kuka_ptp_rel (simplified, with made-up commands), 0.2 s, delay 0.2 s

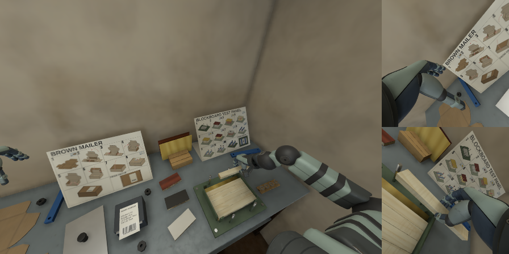R joints 141 102 42 121 62 21 -72, 410 -416 143, 0 1 -100, 100 -6 0, 19, tips 13 23 104, 21 55 106, 6 55 105, -8 36 47. L joints 145 48 35 77 52 -20 -59, 582 404 358, 0 0 -100, -100 0 0, 81, tips 13 10 103, 18 -89 104, 3 -89 105, -11 -90 102. Torso joints 820. Base. Head -22 37. Camera 134 -33 717, 74 -30 -60, -38 -93 0

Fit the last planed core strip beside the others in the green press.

R: PTP_REL {A1 -2.79, A2 -5.99, A3 -4.00, A4 2.23, A5 -6.50, A6 3.32, A7 3.90}
R: GRIP(4.5)
L: PTP_REL {A1 0.16, A2 0.06, A3 0.01, A4 0.21, A5 0.09, A6 0.09, A7 0.05}
